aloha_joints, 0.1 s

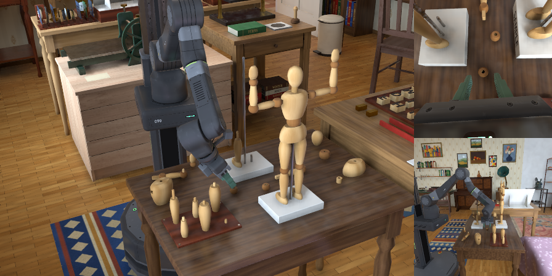R joints -3 64 66 33 62 -122, 619 81 796, -13 48 -87, 96 26 0, 46. Torso joints 466. Base. Camera 1894 -256 1638, -87 19 -46, 24 97 -5
[-0.048, 1.110, 1.153, 0.582, 1.082, -2.122, 0.42, 0.466, 0.000, 0.000, 0.000]

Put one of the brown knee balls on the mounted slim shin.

[-0.052, 1.117, 1.156, 0.586, 1.071, -2.126, 0.42, 0.466, 0.000, 0.000, 0.000]
